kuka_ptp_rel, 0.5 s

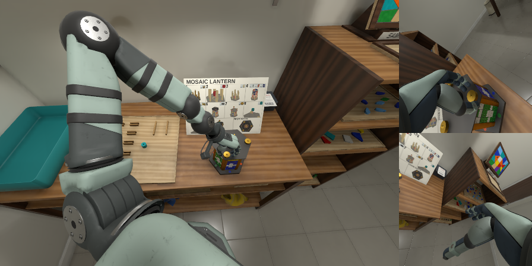R joints 169 53 58 123 79 -21 -25, 404 -251 422, 1 0 -100, 100 0 1, 81, tips 13 -10 103, 18 89 104, 3 90 105, -11 90 102. L joints 140 33 25 131 9 6 -61, 411 108 177, 0 0 -100, -60 80 0, 34, tips 13 -16 104, 20 -62 105, 5 -62 105, -8 -34 55. Torso joints 739. Base. Head 33 53. Camera 115 42 685, 51 33 -80, 55 -84 0

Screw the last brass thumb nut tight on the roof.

R: PTP_REL {A1 0.02, A2 -0.12, A3 0.07, A4 0.04, A5 -0.01, A6 -0.05, A7 0.14}
L: PTP_REL {A1 4.24, A2 -26.05, A3 7.26, A4 5.87, A5 23.16, A6 15.89, A7 73.23}
L: GRIP(34.3)
